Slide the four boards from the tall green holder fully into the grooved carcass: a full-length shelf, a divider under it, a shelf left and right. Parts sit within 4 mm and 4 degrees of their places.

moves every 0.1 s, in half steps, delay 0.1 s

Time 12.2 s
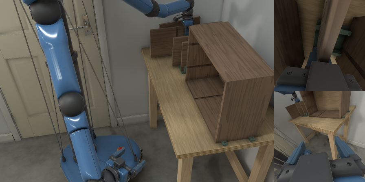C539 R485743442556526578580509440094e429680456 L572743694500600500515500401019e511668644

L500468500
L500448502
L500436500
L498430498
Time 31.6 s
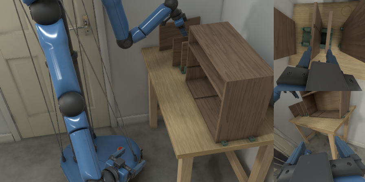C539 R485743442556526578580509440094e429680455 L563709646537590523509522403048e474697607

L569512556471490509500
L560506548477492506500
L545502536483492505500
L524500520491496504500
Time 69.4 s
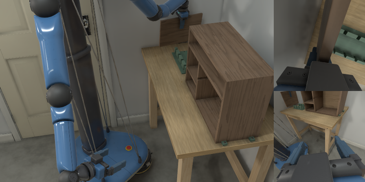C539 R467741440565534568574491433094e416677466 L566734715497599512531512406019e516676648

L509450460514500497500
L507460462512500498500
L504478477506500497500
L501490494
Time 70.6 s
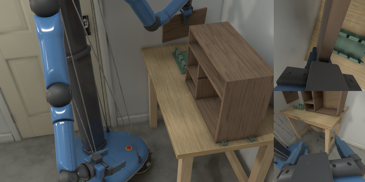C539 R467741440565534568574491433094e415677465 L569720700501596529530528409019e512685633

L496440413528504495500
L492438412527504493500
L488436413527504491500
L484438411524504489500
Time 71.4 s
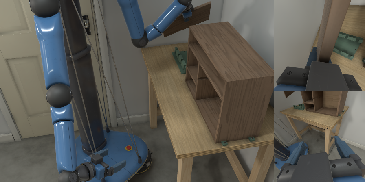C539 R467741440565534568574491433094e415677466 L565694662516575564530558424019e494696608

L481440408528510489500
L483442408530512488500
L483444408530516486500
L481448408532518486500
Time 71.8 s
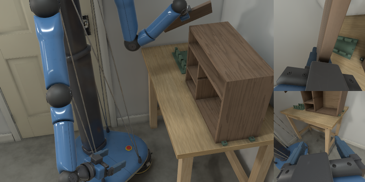C539 R467741440565534568574491433094e415677465 L561682641527559576530570435019e484698602

L477454411532518486500
L476458413530518486500
L475464417530520484500
L471470422530522484500
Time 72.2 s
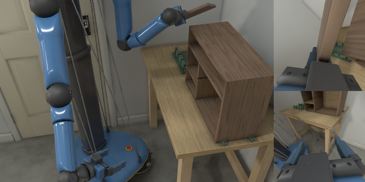C539 R467741440565534568574491433094e415677465 L555672622543537582530580448019e474698603

L471476428530524484500
L471482432527524483500
L472488434527524483500
L472494434528524485500
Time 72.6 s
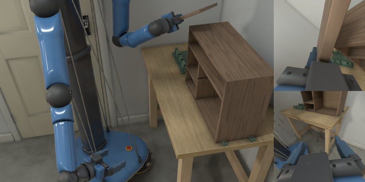C539 R467741440565534568574491433094e416677465 L549668606561514578532585459019e467697613

L473502430528524485500
L472508426526526485500
L471518420526526485500
L470528414526526485500
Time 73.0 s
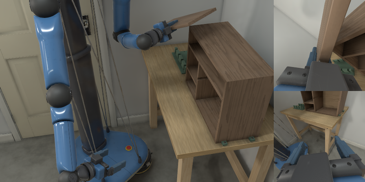C539 R467741440565534568574491433094e416677465 L543669590575493565535588469019e468695622

L469538408526524487500
L468546404525524491500
L470556404523522494500
L475560407522520496500
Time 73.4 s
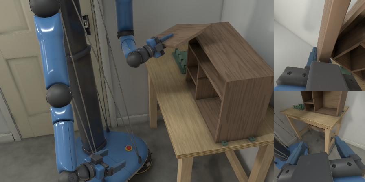C539 R467741440565534568574491433094e415677465 L535678571585477548537590478019e474696622

L479564408520518498500
L481568410517516503500
L484574413515514505500
L489576417516514507500
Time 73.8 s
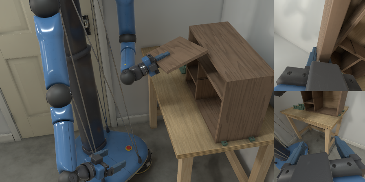C539 R467741440565534568574491433094e415677466 L531693551590473533533593485019e477698612

L493580418516514511500
L495584420515514516500
L498588425513512518500
L503592430514510520500
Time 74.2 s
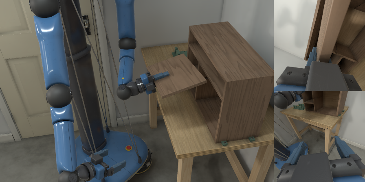C539 R467741440565534568574491433094e415677466 L529711533596480521522597492019e477698599

L509594437512506522500
L514592445511504524500
L530570464506504521500
L544544486503502514500
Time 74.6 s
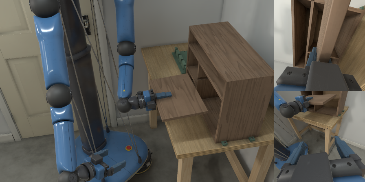C539 R467741440565534568574491433094e415677466 L532732520599496515504600499019e476696583

L547520502
L542502507
L523494506502500498500
hold
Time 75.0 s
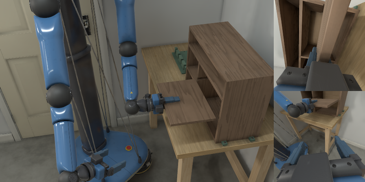C539 R467741440565534568574491433094e415677465 L541736520599501515499600500019e479695580

hold
L498494500
hold
L500496502499500496500
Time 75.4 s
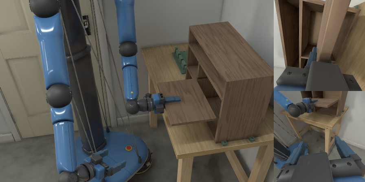C539 R467741440565534568574491433094e415677465 L541736520599501515499600500019e479696580

L503496504
L507496505501498496500
L507496505
L502496502499500496500
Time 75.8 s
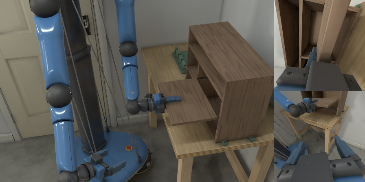C539 R467741440565534568574491433094e415677465 L543736520599500516500600500019e479695580

hold
hold
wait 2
L498494500
L498492500
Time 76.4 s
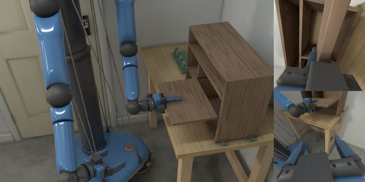C539 R467741440565534568574491433094e415677465 L543736520599499515501600500019e479695580

hold
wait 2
L500496502
L502496502
L504496501
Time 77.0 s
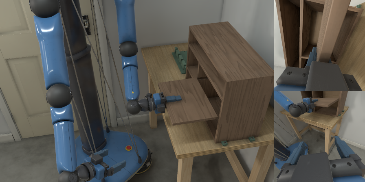C539 R467741440565534568574491433094e415677465 L543736520599499515501600500019e479696580

L509496502
L511496502
L511496502
L509496502
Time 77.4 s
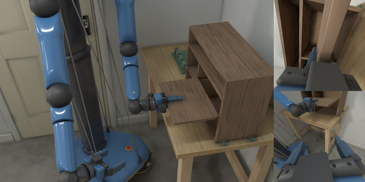C539 R467741440565534568574491433094e415677465 L545736520599499515501600500019e480696580

L509496504
L509496502
hold
hold
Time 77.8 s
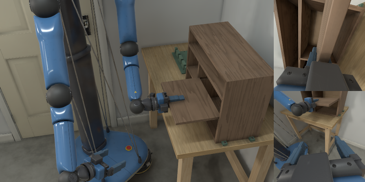C539 R467741440565534568574491433094e415677465 L547736521599499515501600500019e480696580

hold
L513494504
L530494507
L545496510
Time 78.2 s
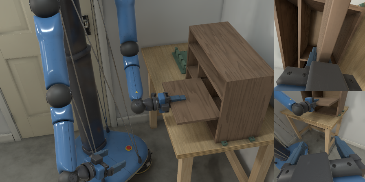C539 R467741440565534568574491433094e416677465 L549736521599500515500600500020e480696580

L553496511
L565494510
L576494513
L582494515
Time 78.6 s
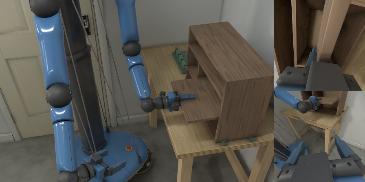C539 R467741440565534568574491433094e415677465 L562736523599500515500600500020e483695581

L586494515
L584494515
L578496514500500500528
L567496512
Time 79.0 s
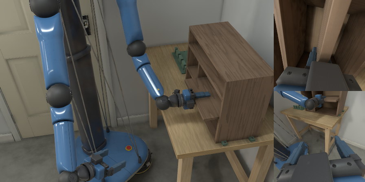C539 R467741440565534568574491433094e415677465 L581736526599500515500600500019e490694578

L557496510
L547496510
L536500510
L528502507
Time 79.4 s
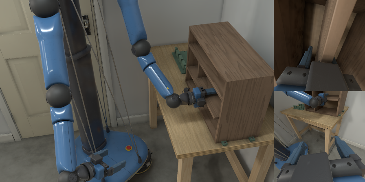C539 R466741440565534568574491433094e415677465 L592735528599499515501600500048e496692575

L521502504
L519502503
L519502505
hold
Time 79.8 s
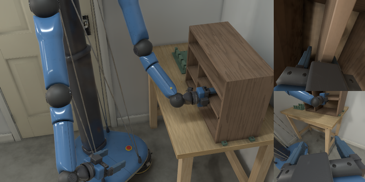C539 R466741440565534568574491433094e415677465 L597735529599500515500600500048e499691573

hold
L504500501500500500500
hold
L500502500
L475502496
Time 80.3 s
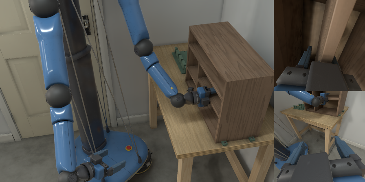C539 R466741440565534568574491433094e415677465 L597735529599499515501600500048e499691573

L444502492
L417500489
L402500486
L394500485
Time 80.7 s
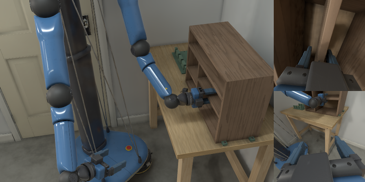C539 R467741440565534568574491433094e416677465 L587736527599500515500600500048e493693576

L395500485
L402500486
L412500486
L427502489
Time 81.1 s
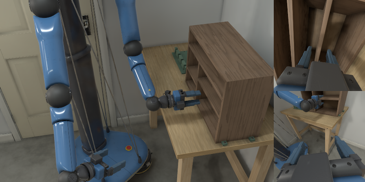C539 R466741440565534568574491433094e415677465 L564736524599500515500600500048e484695581

L442500492
L467500496
hold
hold
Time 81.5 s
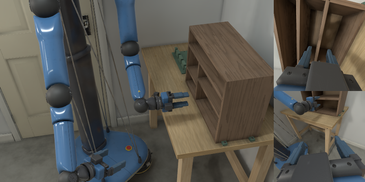C539 R466741440565534568574491433094e416677465 L552736522599500515500600500048e481696581

hold
hold
hold
hold
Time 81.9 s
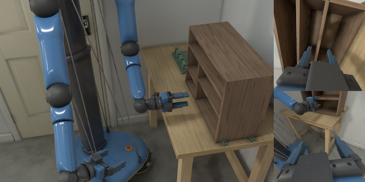C539 R467741440565534568574491433094e416677465 L552736522599499515501600500048e481696581

L500500498
hold
hold
hold
hold
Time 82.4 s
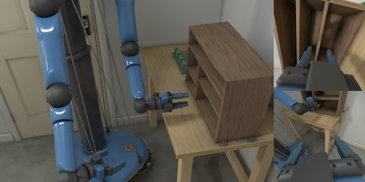C539 R467741440565534568574491433094e415677465 L552736522599499515501600500048e481696581

hold
hold
hold
hold
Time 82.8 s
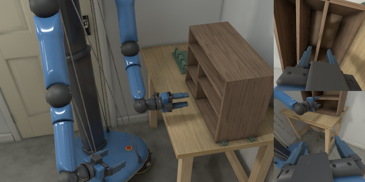C539 R466741440565534568574491433094e415677465 L552736522599499515501600500048e481696581

hold
hold
hold
hold
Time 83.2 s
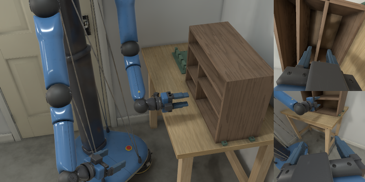C539 R466741440565534568574491433094e415677465 L552736522599499515501600500048e481696581

done
